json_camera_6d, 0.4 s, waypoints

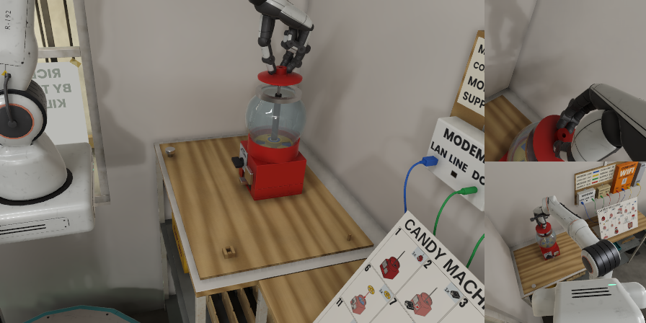R 96 -245 1081, -4 84 54, 89 -22 41, 22, tips 21 45 176, 33 87 177, 9 89 176, -14 61 79, -31 59 72. Base. Camera 701, 5 -86 -51
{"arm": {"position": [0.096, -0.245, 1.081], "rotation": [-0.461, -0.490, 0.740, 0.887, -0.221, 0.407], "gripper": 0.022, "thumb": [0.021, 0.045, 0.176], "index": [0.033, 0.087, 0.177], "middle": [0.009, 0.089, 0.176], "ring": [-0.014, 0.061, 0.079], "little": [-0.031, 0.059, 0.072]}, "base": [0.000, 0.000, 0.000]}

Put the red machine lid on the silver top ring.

{"arm": {"position": [0.096, -0.243, 1.079], "rotation": [-0.461, -0.491, 0.739, 0.887, -0.218, 0.408], "gripper": 0.007, "thumb": [0.021, 0.061, 0.172], "index": [0.032, 0.079, 0.175], "middle": [0.009, 0.082, 0.174], "ring": [-0.015, 0.061, 0.079], "little": [-0.030, 0.059, 0.073]}, "base": [0.000, 0.000, 0.000]}
